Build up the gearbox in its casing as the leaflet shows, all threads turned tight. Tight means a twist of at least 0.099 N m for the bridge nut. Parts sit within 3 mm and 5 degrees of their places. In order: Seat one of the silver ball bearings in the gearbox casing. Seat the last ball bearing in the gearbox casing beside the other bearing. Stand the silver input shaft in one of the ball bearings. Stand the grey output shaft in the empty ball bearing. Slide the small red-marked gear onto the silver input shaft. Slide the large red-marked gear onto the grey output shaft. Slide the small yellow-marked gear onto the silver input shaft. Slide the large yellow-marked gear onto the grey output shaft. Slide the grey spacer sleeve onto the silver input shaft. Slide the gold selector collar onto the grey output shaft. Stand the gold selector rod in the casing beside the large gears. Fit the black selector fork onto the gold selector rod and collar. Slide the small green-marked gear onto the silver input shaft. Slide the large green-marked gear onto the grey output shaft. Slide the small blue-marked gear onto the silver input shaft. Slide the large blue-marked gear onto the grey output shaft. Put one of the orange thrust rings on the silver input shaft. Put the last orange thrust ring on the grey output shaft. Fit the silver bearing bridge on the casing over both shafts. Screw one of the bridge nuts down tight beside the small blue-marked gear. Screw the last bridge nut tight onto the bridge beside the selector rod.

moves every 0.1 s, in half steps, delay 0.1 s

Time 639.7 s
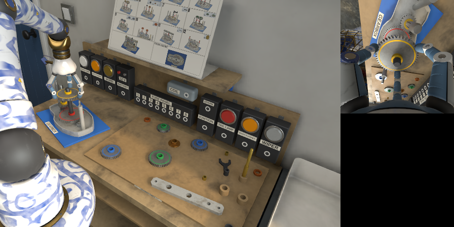C533 R406635487501600500577500564087t500447646i545526646m457525647e400538414

R500558500
R501546498
R501532498
R500520500
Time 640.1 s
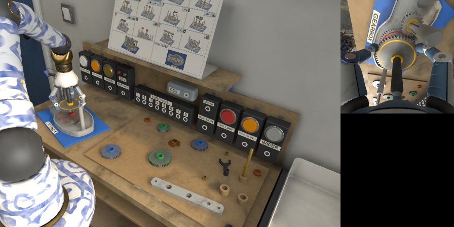C533 R407645487501600500577500564087t500447646i545526646m457525647e400542417

R500512500
R500506500
hold
hold
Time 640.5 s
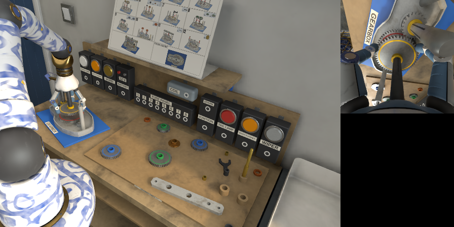C533 R406649488501600500577500564087t500447646i545526646m457525647e399543418

hold
R501498498501500498500t500510499i486493498m513492498
R501496498t500501500i500500501m500500501
R500494500t500499500i501500500m499501500
R500492500t500498500i501500500m499501500
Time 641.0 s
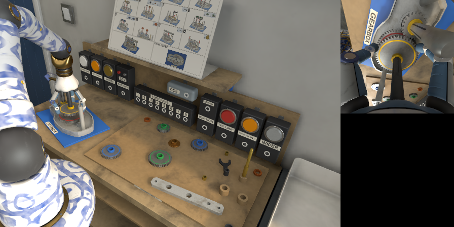C533 R407648488501600500577499564089t500447646i546526647m455526647e399543418

R501488498t500497500i503502500m496502500
R501484498
R500486500
hold
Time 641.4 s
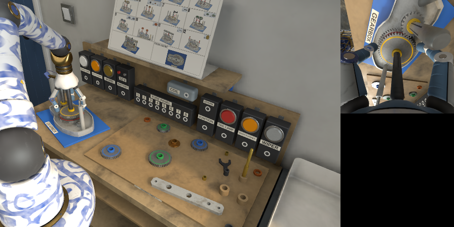C533 R407646488501600500577499564094t500444646i548527647m453527647e399542417

hold
hold
R507486492t500507500i495497500m504498499
R517474483500498500500t500512500i490495500m509495499
R537474467500494500500t500512500i490494500m510494500
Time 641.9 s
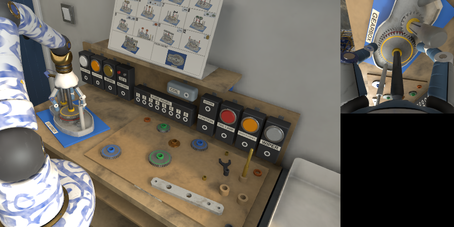C533 R407644487501600500577499564093t500446646i548527647m453527647e400541417

R555480453499494502500t500511500i490494500m510494500e520462471
R571488442499494502500t500511500i490494500m510494500e527460470
R578496434498492499500t500512500i489494500m510494500
R582502431499492497500t500512500i489494500m510494500
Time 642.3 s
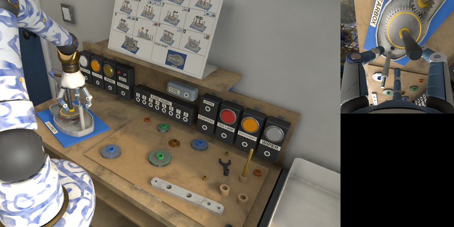C533 R418640478500600501574499567063t500462647i535520647m465520647e404533410

R582504431498492499500t500505500i490494500m510494500
R582504431498492499500t500505500i495497500m504498500
R581504433498492499500i496498500m504498500
R579504433498492499500t500506499i494497498m506497498
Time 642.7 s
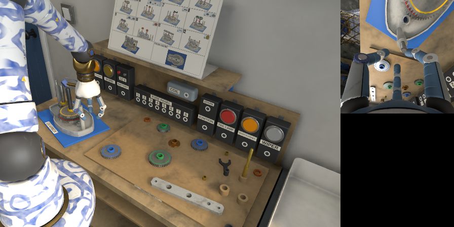C533 R438641461501600501569499573038t500473647i523513647m476514647e416524403

R580504431498492499500t500501500i499499500m502499500
R582504431498492499500
R582504431498492499500
R579504433498492499500
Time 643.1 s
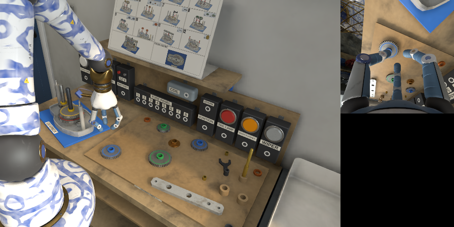C533 R455642446500600500564499577033t500475646i521512647m479512646e426520398

R579504433498492499500
R579504433500492500500e534494486
R582504431500492500500
R582504431498492499500
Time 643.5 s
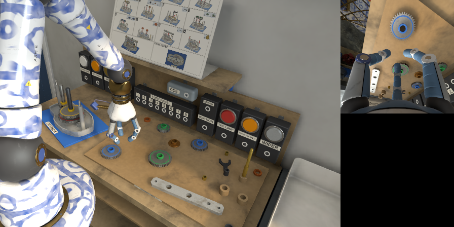C533 R472643431500600501559500581034t500475646i522512647m478513647e435519394

R581504433499492497500
R581504433499492497500
R580504431498492499500
R580504431498492499500
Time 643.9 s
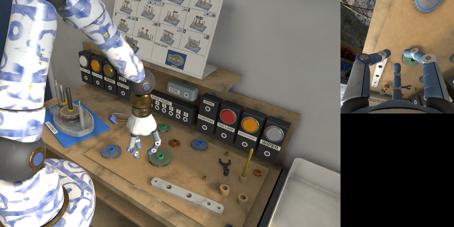C533 R490644416500600500554500584034t500475646i522512647m478513647e445519391

R579504433498492499500
R579504433500492500500
R582504431501492498500
R581506433499492497500
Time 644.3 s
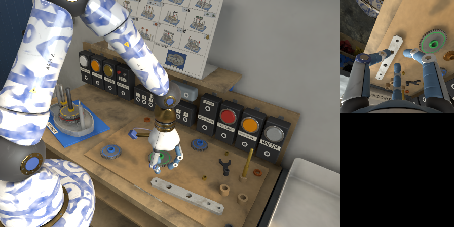C533 R507645401500600500548500588034t500475646i522512647m478513647e456522388

R579504433498492499500e552520493
R579504433498492499500e553524491
R580504431501492498500e556524484
R582506431501492498500e557528477
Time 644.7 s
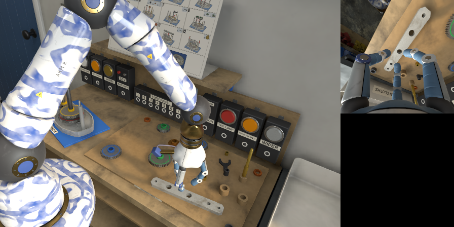C533 R522646388499600500543500590034t500475646i522512647m478513647e465525387

R579506433499492497500
R579508433498492499500
R576512434500492500500
R563522446501494498500
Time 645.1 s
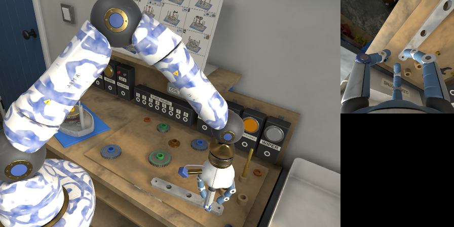C533 R540647373499600500538500593034t500475646i522512647m478513647e478532381

R545526462499496497500
R525524480
R510518491
R503510497501500498500
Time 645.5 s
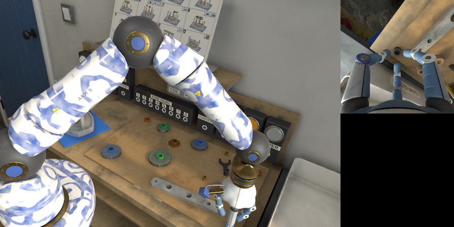C533 R550652364499600500535501594034t500475647i522512647m478513647e488540377

R500504500
hold
hold
hold
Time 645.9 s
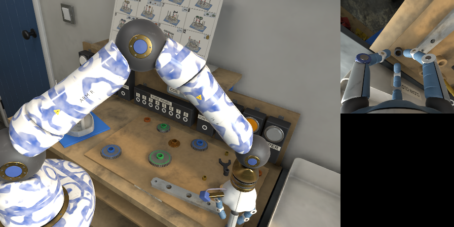C533 R551654364500600500534500594034t500475646i522512647m478513647e488540377

R504510501
R505520504
R505528504
R503532503
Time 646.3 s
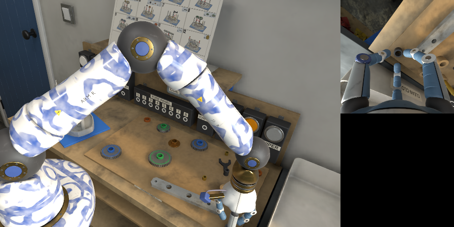C533 R551656364500600500535500594034t500475646i522512647m478513647e490542377

R503526503
R502520501
R500514500
R498508499
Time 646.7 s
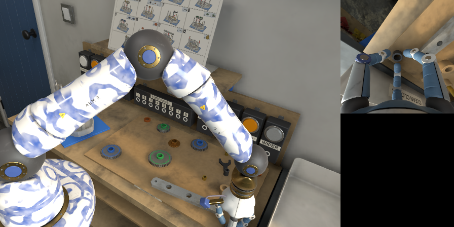C533 R552662365500600500535500594034t500475647i522512647m478513647e493546377

hold
R500500500
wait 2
Rt500503500i497499500m502499500
Rt500505500i495498500m504497500
